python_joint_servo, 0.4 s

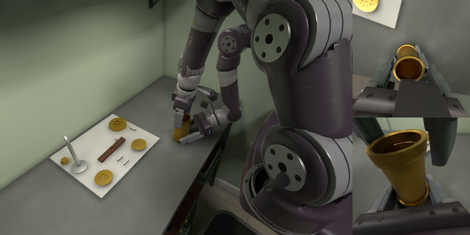R joints -3 65 38 96 -45 -81 166, 423 -12 20, 57 73 -37, 79 -62 -1, 66. L joints -30 36 20 100 -1 16 46, 424 -17 106, 12 -6 -99, 26 -96 9, 78. Torso joints 792. Base. Camera 111 437 575, 46 -61 -65, -78 -63 4
right.servo_j([-0.061, 1.138, 0.665, 1.674, -0.782, -1.420, 2.898])
right.gripper.move(0.066)
left.servo_j([-0.520, 0.633, 0.352, 1.739, -0.021, 0.285, 0.810])
left.gripper.move(0.078)
torso.move(0.792)
base.move(0.000, 0.000, 0.000)

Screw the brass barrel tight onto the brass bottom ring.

right.servo_j([-0.060, 1.137, 0.665, 1.675, -0.784, -1.419, 2.900])
right.gripper.move(0.056)
left.servo_j([-0.517, 0.698, 0.308, 1.638, 0.002, 0.492, 1.580])
